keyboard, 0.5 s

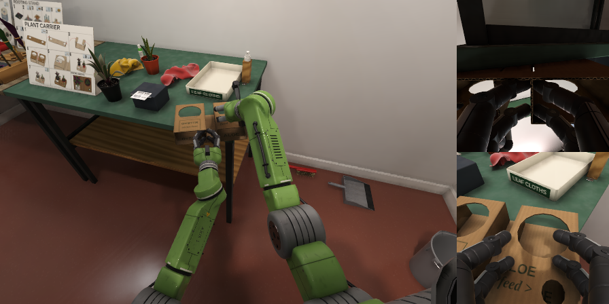R 0 453 662, -30 56 77, 93 0 37, 50, tips 18 -33 146, 18 33 146, -18 33 147, -18 -33 147. L -83 512 592, -12 -1 99, -99 -3 -12, 0, tips 19 6 146, 18 -10 147, -18 -9 146, -18 7 147. Base. Head -6 45. Camera 1404, 0 71 70, 100 0 0

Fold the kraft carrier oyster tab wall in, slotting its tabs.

R> x1 middle 0 0 -1 L> z16 thumb 0 9 0 index 0 -9 -1 middle 0 -9 0 ring 0 9 0
